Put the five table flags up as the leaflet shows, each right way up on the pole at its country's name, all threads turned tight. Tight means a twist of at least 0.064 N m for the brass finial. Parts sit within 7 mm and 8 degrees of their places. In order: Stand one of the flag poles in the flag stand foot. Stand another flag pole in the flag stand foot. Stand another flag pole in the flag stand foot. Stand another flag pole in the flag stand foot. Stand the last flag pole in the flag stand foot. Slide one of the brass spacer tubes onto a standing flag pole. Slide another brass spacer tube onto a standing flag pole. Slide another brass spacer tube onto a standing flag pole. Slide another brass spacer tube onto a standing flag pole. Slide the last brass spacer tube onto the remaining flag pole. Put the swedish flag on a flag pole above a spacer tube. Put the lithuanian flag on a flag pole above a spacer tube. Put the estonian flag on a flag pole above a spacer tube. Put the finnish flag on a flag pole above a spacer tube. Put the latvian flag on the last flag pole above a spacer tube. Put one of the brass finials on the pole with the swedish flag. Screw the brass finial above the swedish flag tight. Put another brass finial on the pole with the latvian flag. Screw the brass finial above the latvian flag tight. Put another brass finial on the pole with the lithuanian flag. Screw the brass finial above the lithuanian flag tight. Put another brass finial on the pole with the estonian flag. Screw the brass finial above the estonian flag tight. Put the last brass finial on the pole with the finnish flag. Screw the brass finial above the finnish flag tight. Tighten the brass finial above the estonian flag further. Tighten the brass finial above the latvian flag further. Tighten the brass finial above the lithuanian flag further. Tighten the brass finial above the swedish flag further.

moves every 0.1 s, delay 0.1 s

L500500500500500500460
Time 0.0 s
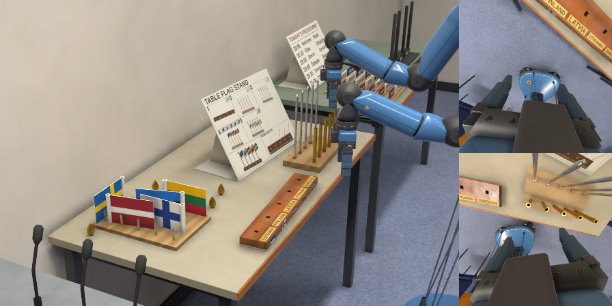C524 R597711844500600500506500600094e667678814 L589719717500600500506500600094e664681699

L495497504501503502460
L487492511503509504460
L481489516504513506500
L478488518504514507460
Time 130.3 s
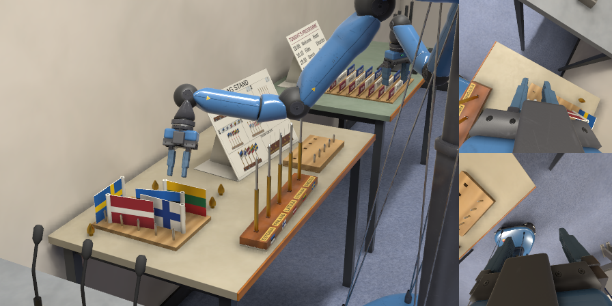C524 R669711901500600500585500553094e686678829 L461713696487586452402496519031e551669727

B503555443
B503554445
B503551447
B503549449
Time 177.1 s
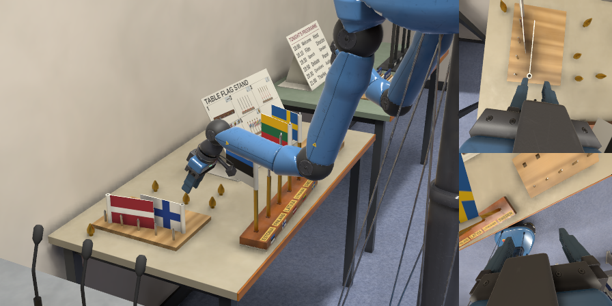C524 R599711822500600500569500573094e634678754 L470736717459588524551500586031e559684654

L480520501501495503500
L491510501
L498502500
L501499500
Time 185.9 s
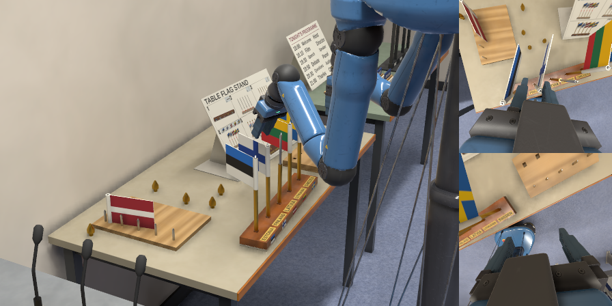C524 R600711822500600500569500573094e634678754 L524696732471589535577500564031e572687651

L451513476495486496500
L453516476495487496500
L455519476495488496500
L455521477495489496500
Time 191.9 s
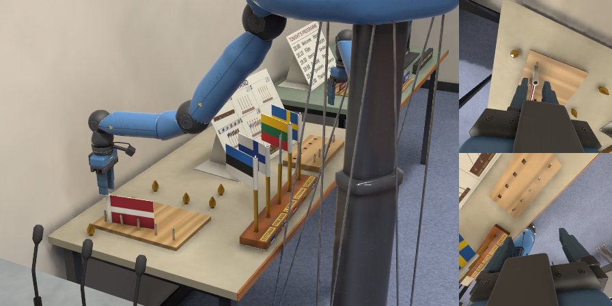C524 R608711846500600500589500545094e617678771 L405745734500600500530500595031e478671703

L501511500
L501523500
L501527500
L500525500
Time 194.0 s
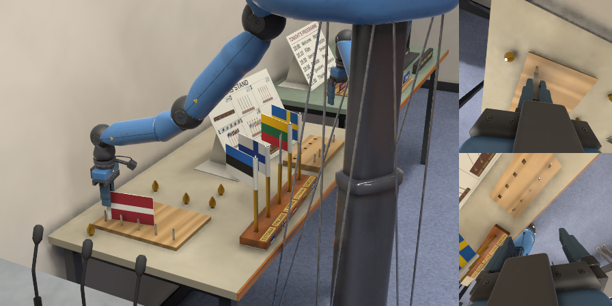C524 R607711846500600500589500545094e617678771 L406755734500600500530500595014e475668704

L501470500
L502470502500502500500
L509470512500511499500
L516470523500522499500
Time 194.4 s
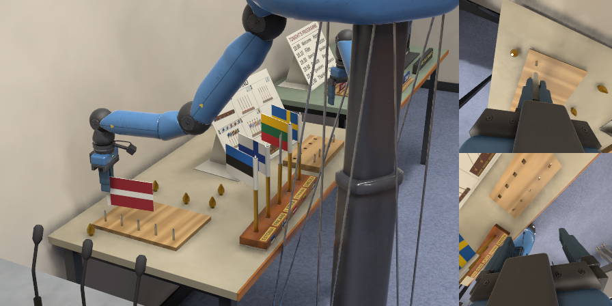C524 R608711846500600500589500545094e617678771 L406742734499600500531500595014e479672702

L523474532500530500500
L528478537500534500500
L529480539501537500500
L529481539501537499500
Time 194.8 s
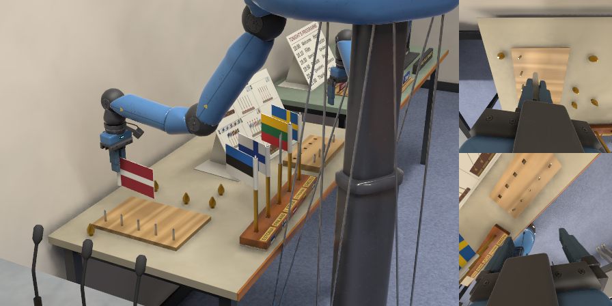C524 R607711846500600500589500545094e617678771 L416730747500600500567500574014e485674706

L530482538501537499500
L530481538501537500500
L530481537501537501500
L531481537501537501500
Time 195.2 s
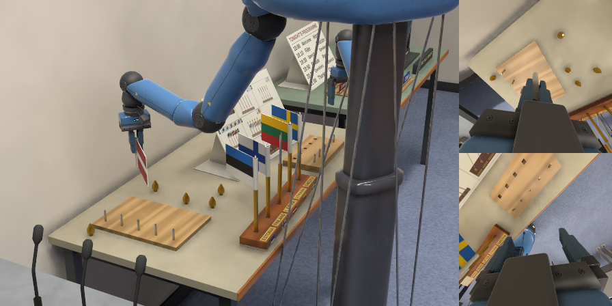C524 R607711846500600500589500545094e617678771 L429722765501600502597499525014e489674713

L531481537501537501500
L532480536502537501500
L532480535502537501500
L532480535501537502500
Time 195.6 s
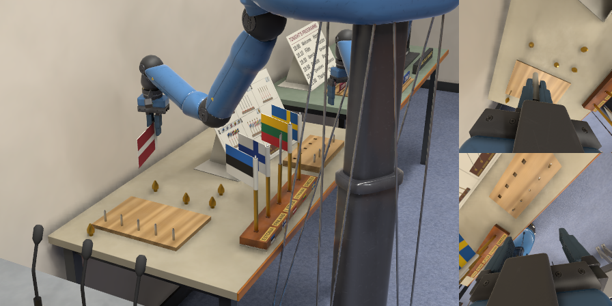C524 R608711846500600500589500545094e617678771 L441715779500600503597501476014e493673720

L533480535501536502500
L533480535501536502500
L533480534501536502500
L534479533502535502500
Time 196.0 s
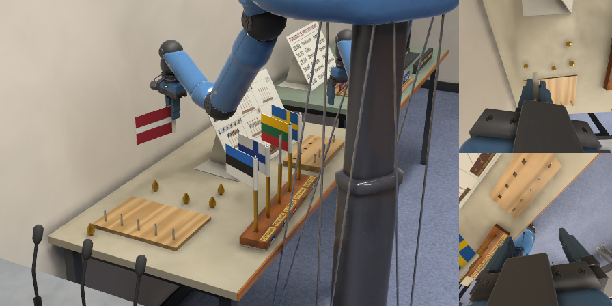C524 R608711846500600500589500545094e617678771 L457705797499600505564505423014e498669729

L534479533502535503500
L534479532501535504500
L535479532501535504500
L536479532501535503500
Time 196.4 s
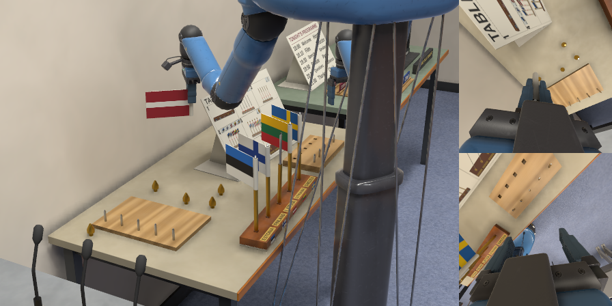C524 R608711846500600500589500545094e617678771 L472696812497600508514508401014e503664738

L537479530501535503500
L538480528501536503500
L539483525499538503500
L540487521498539503500
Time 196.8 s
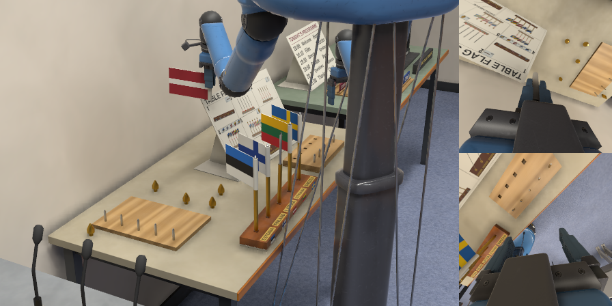C524 R608711847500600500589500545094e617678771 L488687825497599510461508408014e509658747

L535491516499534502500
L527494512499526501500
L515497506499515500500
hold
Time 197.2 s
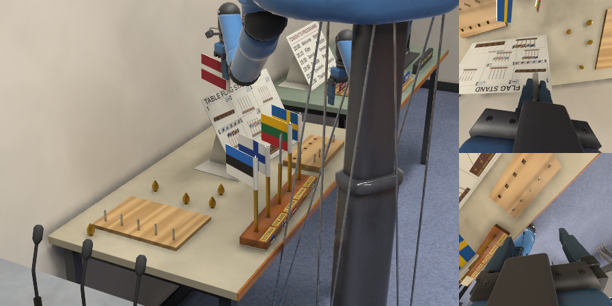C524 R608711847500600500589500545094e617678771 L503682833498600508421504439014e515651754

hold
L499499500
B499500500
B494500500
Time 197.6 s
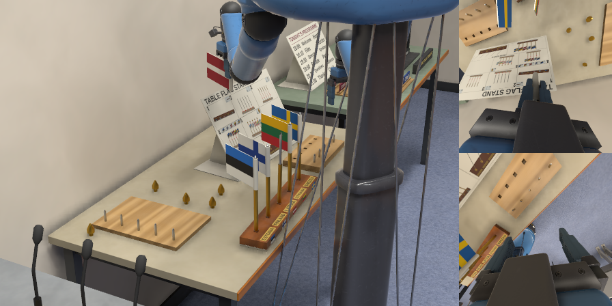C524 R607711846500600500589500545094e617678771 L504682833499600508418504443014e516651754

B485500500
B474500500
B463500500
B454500500
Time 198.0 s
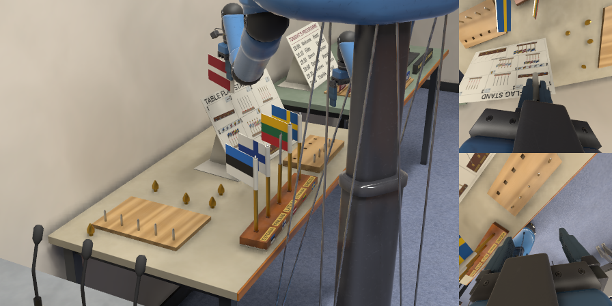C524 R610712842500600500589500545094e620678766 L507683830499600507418504443014e518651749

B447500500
B441500500
B437500500
B435499500
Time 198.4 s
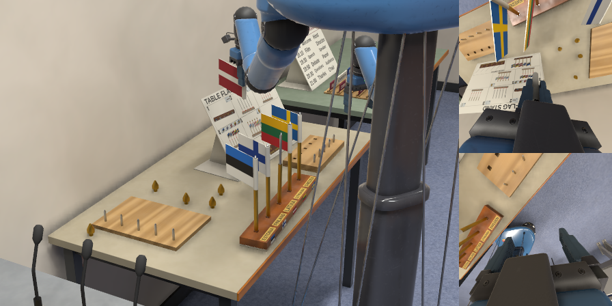C524 R621711821500600500589500545094e630678745 L518682808499600508418504443014e529651729

B435499499
B436500499
B439500500
B444500500
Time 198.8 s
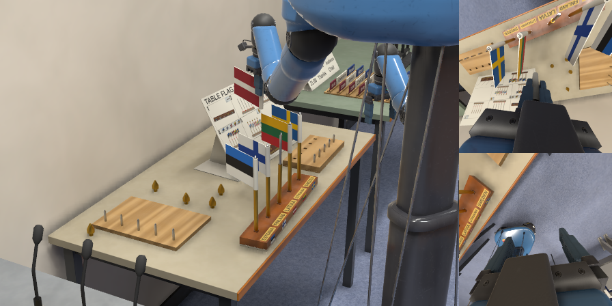C524 R634711795500600500589500545094e644678719 L531682782499600508418504443014e542651703

B450500500
B458500500
B467500500
B477500500
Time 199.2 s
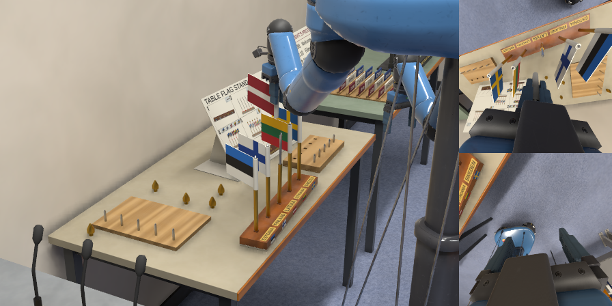C524 R645711774500600501589500545094e654678699 L542682761499600509418504443014e552651683

B487500500
hold
hold
hold
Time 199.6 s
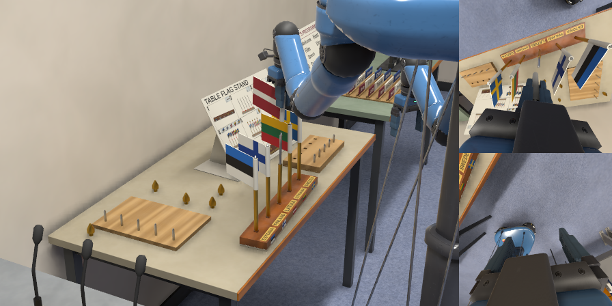C524 R648711768500600501589500545094e657678693 L545682755499600508418504443014e556651677

hold
hold
hold
hold
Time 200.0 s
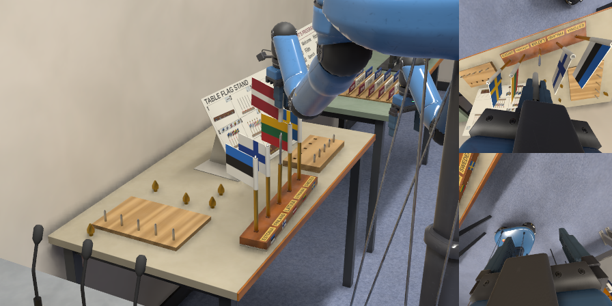C524 R647711769500600500589500545094e657678694 L544682757499600508418504443014e555651677

hold
hold
hold
L500506498497500500500
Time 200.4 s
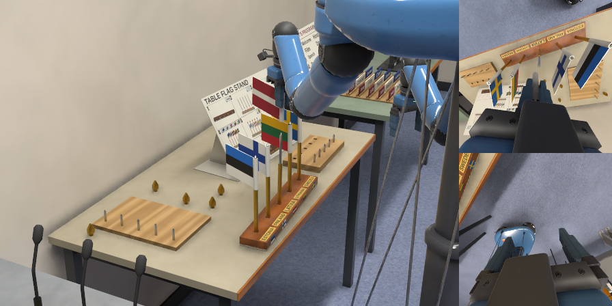C524 R648711769500600500589500545094e657678693 L545682756499600508418504443014e555651677

L500511495495500499500
L501512494495500499500
L500510495496500499500
L500506497
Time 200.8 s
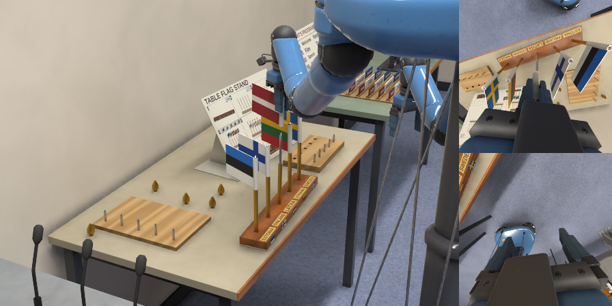C524 R647711769500600500589500545094e657678693 L544686755500600502418501443014e555650677

L500502499499500500500
hold
L500499500
hold
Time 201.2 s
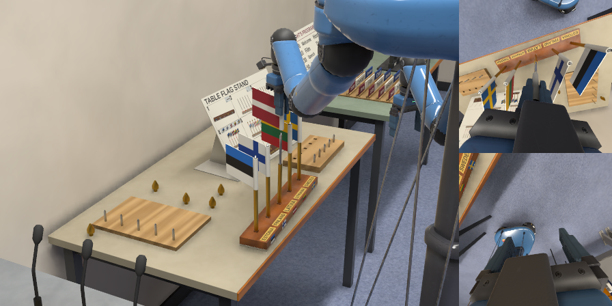C524 R647711769500600500589500545094e657678693 L544688754501600500418500443014e555650677

L499500500
L498502501
L498505501
L499508500
L500512499
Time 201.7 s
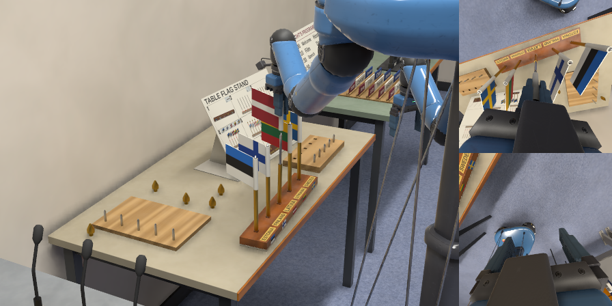C524 R647711769500600500589500545094e657678693 L544689754501600500418500443014e555650678

L500513500
L500508500
hold
hold
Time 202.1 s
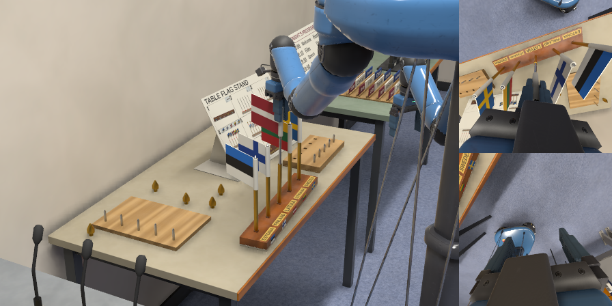C524 R647711769500600500589500545094e657678693 L544694754501600500418500443014e555651677

L500512500
L500526500
L500535499
L500538500
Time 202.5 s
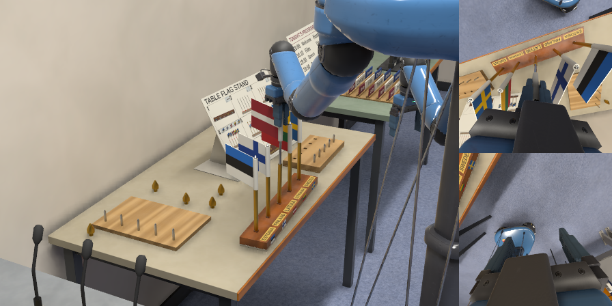C524 R648711769500600500589500545094e657678693 L544699754501600500418500443014e555651676

L500535500501499501500
L500528499
L501520499
L500513500500500500500
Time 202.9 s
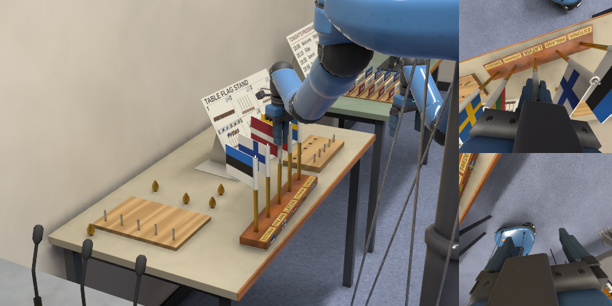C524 R647711769500600500589500545094e657678693 L544715754500600500419500442014e555653675

L500506500
hold
L500500500
hold
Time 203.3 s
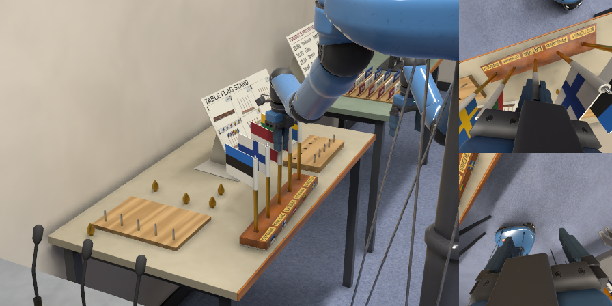C524 R647711769500600500589500545094e657678693 L544718754500600500419500442014e555653675

L500499500500500500517
hold
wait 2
L500500499
hold
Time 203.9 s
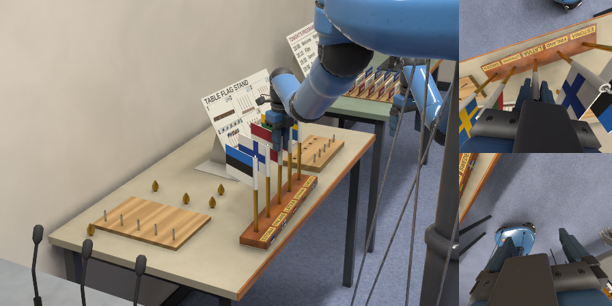C524 R647711769500600500589500545094e657678693 L544718754500600500419500442028e555653675

L500498500
L500488500
L500478500
L500473499
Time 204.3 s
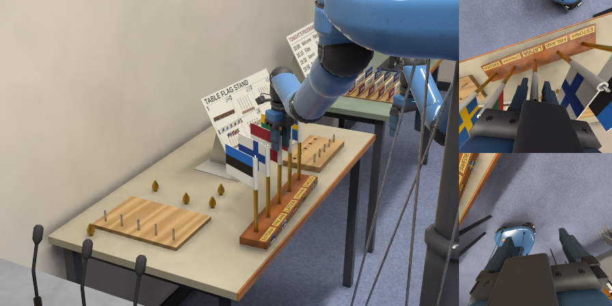C524 R647711769500600500589500545094e657678693 L544716754500600500419500442031e555653675

L500471499500500500515
L501470500
L499470499500499499500
L490475493499493497500
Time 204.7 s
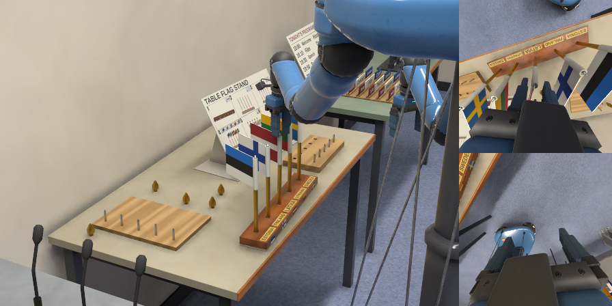C524 R647711769500600500589500545094e657678693 L544704754500600500419500442031e555653675

L479482487499486495500
L469492480499480492500
L462500475499475490500
L459505473499472490500
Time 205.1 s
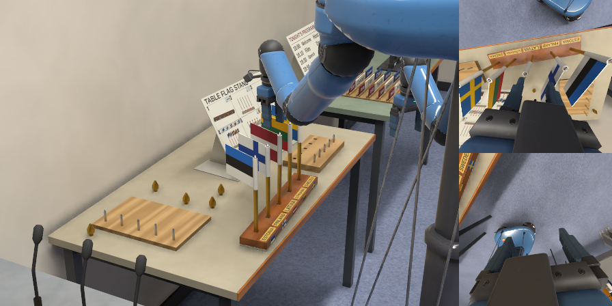C524 R648711769500600500589500545094e657678693 L536696749507600500432505427046e549654673

L459506473500472490500
L460506473500472491500
L461507473500472491500
L462511473500472491500
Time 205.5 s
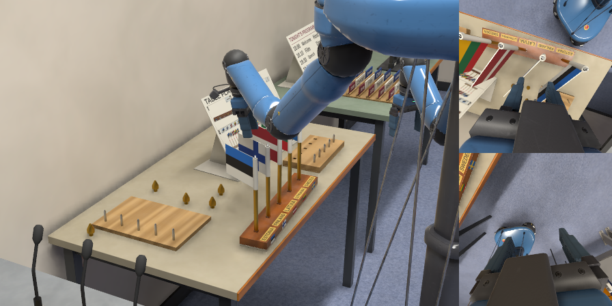C524 R647711769500600500589500545094e657678693 L518698737521598507470513406046e538661663

L463515473500472491500
L466521474500472492500
L469528474499472493500
L473533475498473494500
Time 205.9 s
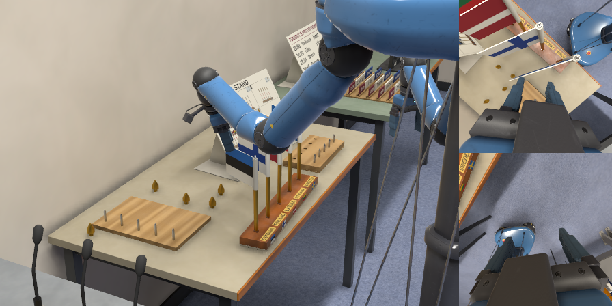C524 R647711769500600500589500545094e657678693 L502705725529594518514514402046e531666652

L476535476497473494500
L476537476497473494500
L476537476498473495500
L477537476499473496500
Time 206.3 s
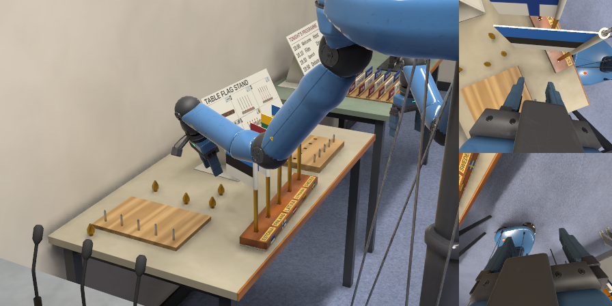C524 R647711769500600500589500545094e657678693 L490720714529592527554507416046e529671642

L477537476500473497500
L476537475500472497500
L476536476500472497500
L481529480500476499500
